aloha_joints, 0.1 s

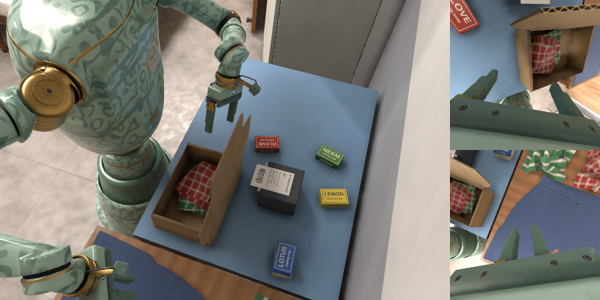R joints 62 113 -66 117 129 -65 -16, 343 -488 262, 35 23 -91, 57 -82 1, 24. L joints 43 31 -53 128 98 -111 93, 342 44 161, 0 -44 -90, -31 -85 42, 98. Torso joints 348. Base. Camera 598 -623 1063, -19 53 -83, 94 34 0
[0.759, 0.542, -0.928, 2.229, 1.713, -1.940, 1.627, 0.89, 1.090, 1.969, -1.156, 2.049, 2.249, -1.133, -0.281, 0.21, 0.348, 0.000, 0.000, 0.000]

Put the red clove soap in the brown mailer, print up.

[0.774, 0.572, -0.930, 2.215, 1.726, -1.971, 1.494, 0.89, 1.089, 1.969, -1.156, 2.049, 2.248, -1.133, -0.281, 0.21, 0.348, 0.000, 0.000, 0.000]
